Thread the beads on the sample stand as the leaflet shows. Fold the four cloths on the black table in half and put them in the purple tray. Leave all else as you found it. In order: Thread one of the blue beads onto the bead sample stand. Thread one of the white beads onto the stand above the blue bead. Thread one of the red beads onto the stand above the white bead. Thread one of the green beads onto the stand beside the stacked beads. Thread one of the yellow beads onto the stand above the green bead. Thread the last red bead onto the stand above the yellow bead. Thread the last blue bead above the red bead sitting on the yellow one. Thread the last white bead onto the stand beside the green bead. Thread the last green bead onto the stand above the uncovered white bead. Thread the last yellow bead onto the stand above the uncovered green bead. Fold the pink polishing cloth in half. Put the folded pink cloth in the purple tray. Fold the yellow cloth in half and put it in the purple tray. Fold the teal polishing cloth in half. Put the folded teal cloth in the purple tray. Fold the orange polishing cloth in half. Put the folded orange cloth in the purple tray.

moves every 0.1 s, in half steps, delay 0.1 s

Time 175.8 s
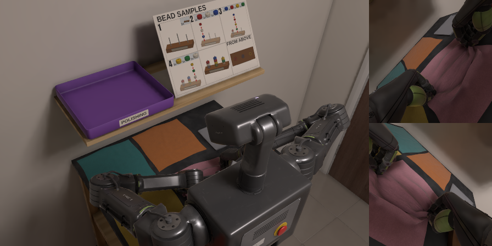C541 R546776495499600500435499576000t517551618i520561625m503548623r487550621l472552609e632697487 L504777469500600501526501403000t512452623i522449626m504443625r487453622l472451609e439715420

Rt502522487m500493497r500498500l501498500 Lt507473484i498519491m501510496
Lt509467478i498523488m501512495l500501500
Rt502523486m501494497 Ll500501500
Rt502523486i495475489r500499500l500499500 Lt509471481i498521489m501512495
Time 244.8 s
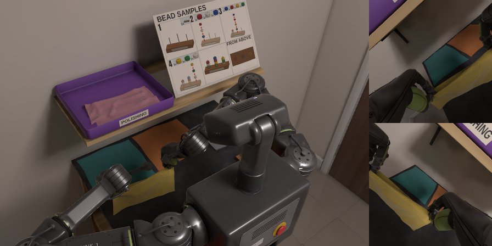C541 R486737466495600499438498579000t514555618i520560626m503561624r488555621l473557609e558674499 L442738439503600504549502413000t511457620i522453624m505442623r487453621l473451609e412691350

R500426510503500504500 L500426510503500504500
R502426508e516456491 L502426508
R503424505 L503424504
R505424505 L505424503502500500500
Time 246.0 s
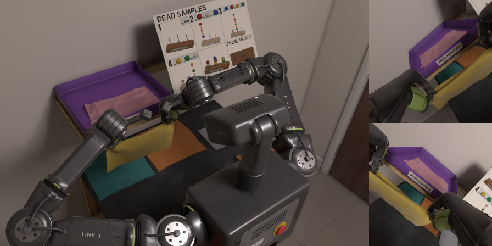C541 R486688471492600503439493579000t514555618i520560626m503561624r488555621l473557609e569651493 L442689444500600509549507413000t511457620i522453624m505441623r487453621l473451609e414672360

R508424509505500503500 L506422509505500503500e512462518
R506424509505500503500 L504422509505500503500e514460518
R504426509505500503500 L504426509
R504428511505500503500 L504428509504500501500
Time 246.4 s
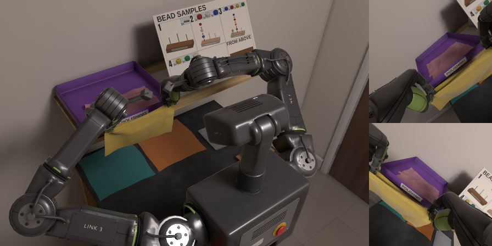C541 R487671473490599506439489578000t514555618i520560626m503561624r488555621l473557609e571645489 L443672446498599512549511414000t511457620i522453624m505441623r487453621l473451609e416663365

R503432516503500504500e505476483 L503432514505500503500
R494430524503500504500e500476482 L495430525
R487430535 L489430535502500502500
R480444545502500502500 L480446543
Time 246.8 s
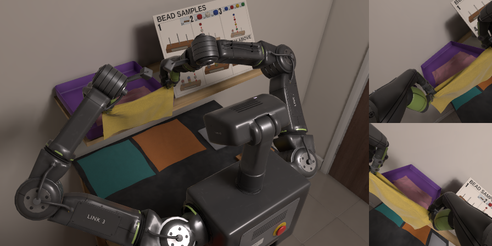C541 R486656477488599508439486578000t514555618i520560626m503561624r488555621l473557609e571640486 L442657450496599514549514414000t511457620i522453624m505441623r487453621l473451609e420656371

R475464548 L475462548502500502500
R471482551503500504500 L471480551505500503500
R470494553505500505500 L470494553505500503500
R466500556 L466500556505500503500
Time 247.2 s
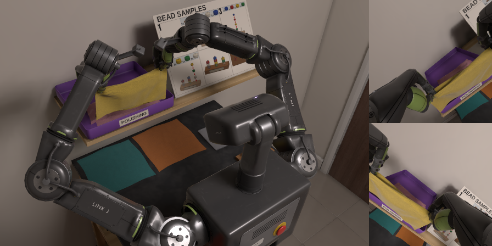C541 R481647487487599509439485578000t514555618i520560626m503561624r488555621l473557609e567639484 L436648460496599516549516414000t511457620i522453624m505441623r487453621l473451609e423652379

R464502556505502503500 L464500556507500503500
R462504556505500505500e476510501 L462502556507500503500
R463502552505500505500 L466504554505498503500
R474502542505500505500 L474502542505498503500
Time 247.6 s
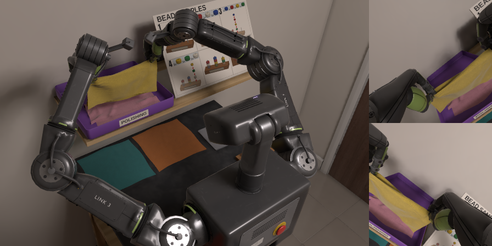C541 R472648500485598512439481577000t514555618i520560626m503561624r488555621l473557609e561642485 L428649473494598519548519415000t511457620i522453624m505441623r487453621l473451609e424653386

R483502528 L483500528
R494498511 L494498511
hold
L504496497502500502500
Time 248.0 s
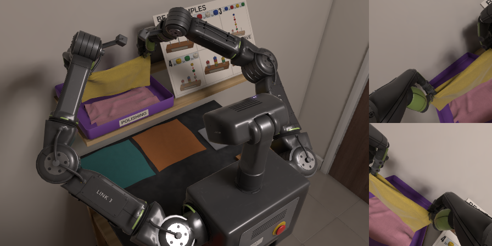C541 R467649507483598514440479577000t514555618i520560626m503561624r488555621l473557609e558644485 L423650481493598520549521415000t511457620i522453624m505441623r487453621l473451609e425653390

R504498499
hold
hold
hold
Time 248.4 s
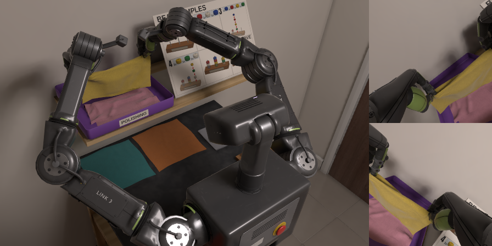C541 R467649507483597515440478577000t514554618i520560626m503561624r488555621l473557609e558644485 L423649480492597521549523416000t511456620i522453624m505441623r487453621l473451609e425653390

hold
hold
L504498497
hold
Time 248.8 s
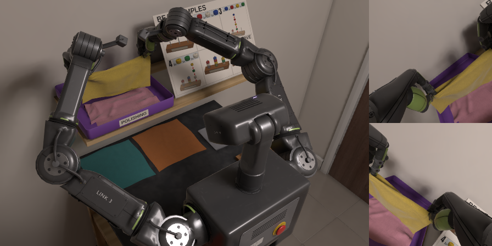C541 R467649507483597514440478577000t514554618i520560626m503561624r488555621l473557609e558644485 L423650480492597521549522416000t511456620i522453624m505441623r487453621l473451609e425653390

hold
hold
hold
R499498504502500502500 L499498506
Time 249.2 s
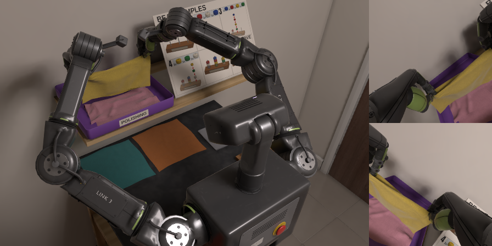C541 R467649507483597514440478577000t514554618i520560626m503561624r488555621l473557609e558644485 L423650480492597521549523416000t511456620i522453624m505441623r487453621l473451609e425654389

R495498513505500503500 L495498513502500502500
R487500525505500505500 L486502523507500503500
R480500533507500507500 L480504533509500504500
R475502540509502506500 L477508539511500506500
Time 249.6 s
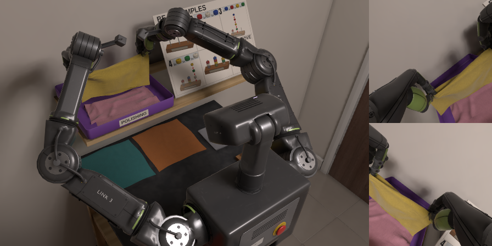C541 R465649510481597517440475576000t514554618i520560626m503561624r488555621l473557609e557645485 L421650483491597524548525416000t511456620i522453624m505441623r487453621l473451609e425654391

R476502542510502508500 L473510540512500508500
R475504540510500510500 L473510540512500508500
R475504540512500510500 L475512540512500508500
R475504540512500510500e486512501 L477512539514500507500
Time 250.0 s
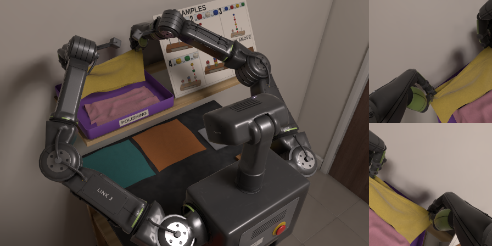C541 R459650520476594524442466574000t514554618i520560626m503561624r488555621l473557609e553648486 L414652493487594531547534418000t511456620i522453624m505441623r487453621l473451609e425657394

R477506539512500510500 L477514537514500507500
R477508537512500510500 L477516537514500507500
R477514537512500510500 L477518537514500507500
R477518537512500510500 L477522537514500507500
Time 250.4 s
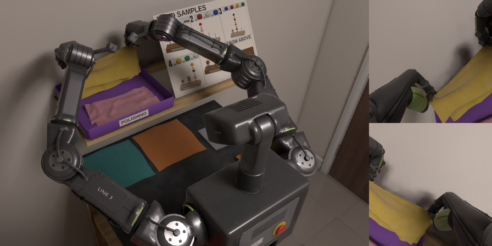C541 R451652530469589533445455570000t513554618i520560626m504561624r488555621l473557609e549652487 L408656503481589541544545422000t511456620i522453624m505441623r487453621l473451609e424663398

R479520537512500510500 L476526535514500507500
R480522535510500510500 L480524533514500507500
R484520530510500510500 L483522528511500506500
R490514522510500508500 L488518521509500504500
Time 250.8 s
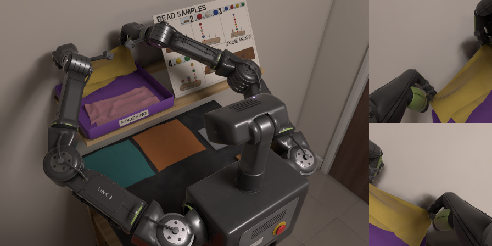C541 R446657539463584540448446566000t513554618i520560626m504561624r488555621l473557609e547657488 L402662512476584549541555427000t511456620i522453624m505441623r487453621l473451609e423668400

R495508513 L495510513507500505500
R499502504503500504500 L499504504
hold
R506498499
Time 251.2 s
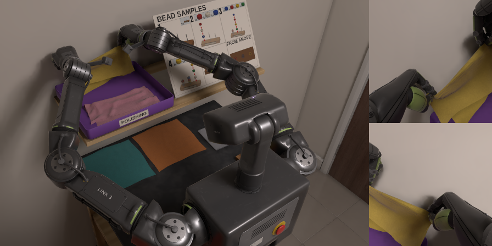C541 R444658542461581543450442564000t513554618i520560626m504561624r488555621l473557609e546659489 L400665514475581553540558429000t511456620i522453624m505441623r487453621l473451609e423670401

hold
hold
hold
hold
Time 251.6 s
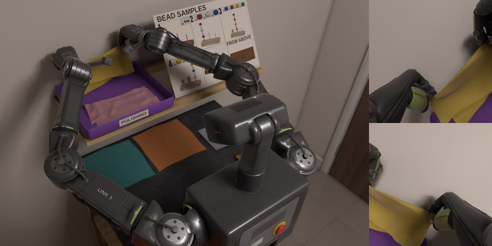C541 R444658542460581543450441564000t513554618i520560626m504561624r488555621l473557609e547659489 L400665514474581553540558429000t511456620i522453624m505441623r487453621l473451609e423670401

hold
hold
L504496497
hold
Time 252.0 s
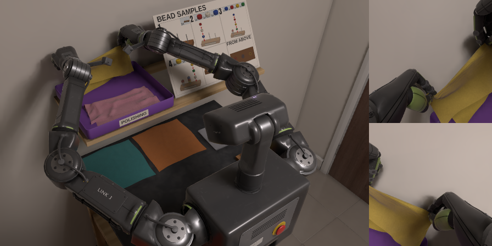C541 R444658542460581543450441564000t513554618i520560626m504561624r488555621l473557609e547659489 L400665514474581553540558429000t511456620i522453624m505441623r487453621l473451609e423670401

hold
hold
hold
hold
